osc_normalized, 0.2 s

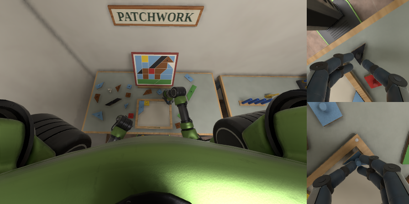R 403 -137 854, -8 -9 -99, -61 -79 12, 2, tips 0 -11 145, 12 11 148, -12 5 146. L 217 193 854, -8 -9 -99, 64 76 -12, 16, tips 0 17 145, 12 -16 146, -12 -16 147. Base. Head -2 69. Camera 87 -2 1674, 36 -1 -93, -4 -100 0

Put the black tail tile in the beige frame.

[0.005, 0.001, -0.013, 0.000, 0.000, 0.000, 1.00, 0.000, -0.011, 0.005, 0.000, 0.000, 0.000, 0.000, 0.008, 0.001, 0.000, 0.000, 0.000, 0.000, 0.000, 0.000, 0.75, 0.000, 0.000, 0.000, 0.000, 0.000, 0.000, 0.000, 0.000, 0.000, 0.000, 0.000, 0.000, 0.000, 0.000]
